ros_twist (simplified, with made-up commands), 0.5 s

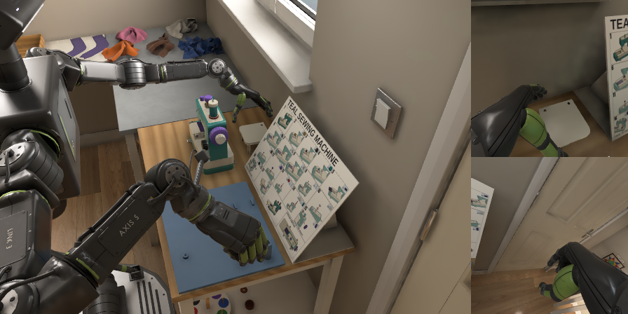R 410 -435 290, 14 -10 -98, 81 -56 17, 23, tips 15 20 124, 15 73 125, 7 44 74, -10 40 66, -22 39 59. L 668 258 101, -2 -54 -84, -100 3 0, 96, tips 15 22 118, 21 -115 118, 4 -115 120, -12 -116 116, -29 -113 96. Base. Camera 259 -878 930, 22 73 -64, 95 -30 -1

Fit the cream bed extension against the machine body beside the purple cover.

right_twist: {linear: {x: 0.000, y: 0.000, z: 0.000}, angular: {x: 0.00, y: 0.00, z: 0.00}}
right_gripper: {position: 0.023}
right_thumb: {thumb_x: 0.000, thumb_y: 0.000, thumb_z: 0.000}
right_index: {index_x: 0.000, index_y: 0.000, index_z: 0.000}
right_middle: {middle_x: 0.000, middle_y: 0.000, middle_z: 0.000}
right_ring: {ring_x: 0.000, ring_y: 0.000, ring_z: 0.000}
right_little: {little_x: 0.000, little_y: 0.000, little_z: 0.000}
left_twist: {linear: {x: 0.000, y: -0.047, z: -0.073}, angular: {x: 0.00, y: 0.00, z: 0.00}}
left_gripper: {position: 0.096}
left_thumb: {thumb_x: 0.000, thumb_y: 0.000, thumb_z: 0.000}
left_index: {index_x: 0.000, index_y: 0.000, index_z: 0.000}
left_middle: {middle_x: 0.000, middle_y: 0.000, middle_z: 0.000}
left_ring: {ring_x: 0.000, ring_y: 0.000, ring_z: 0.000}
left_little: {little_x: 0.000, little_y: 0.000, little_z: 0.000}
cmd_vel: {linear: {x: 0.000, y: 0.000}, angular: {z: 0.000}}
